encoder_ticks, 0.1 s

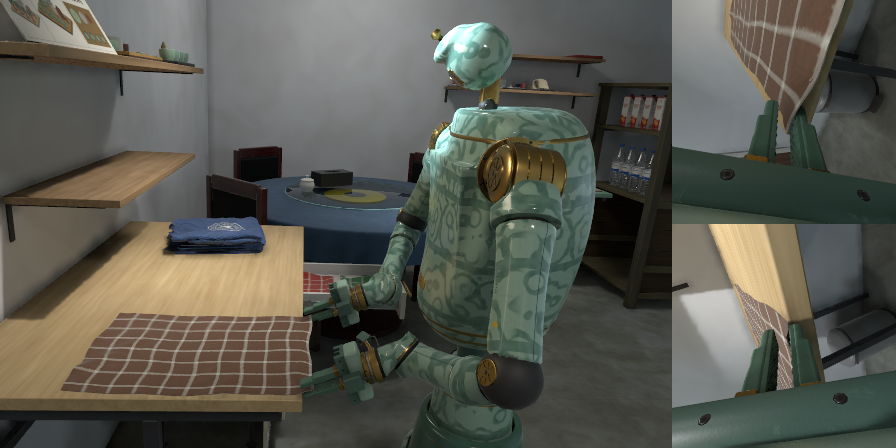R joints 14 41 -74 106 -33 -75 35, 395 -184 814, 93 1 -38, -38 1 -93, 13. L joints 12 35 -72 104 -33 -77 30, 390 150 812, 93 0 -38, -38 -1 -93, 13. Torso joints 388. Base. Camera 385 1055 1397, -4 -96 -26, -100 2 5
2212,2515,1207,3250,1675,1199,2443,13,2183,2442,1233,3231,1668,1175,2395,13,388,0,0,2048

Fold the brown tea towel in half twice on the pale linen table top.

2210,2512,1205,3242,1668,1200,2449,8,2179,2441,1231,3225,1660,1176,2402,8,388,0,0,2048
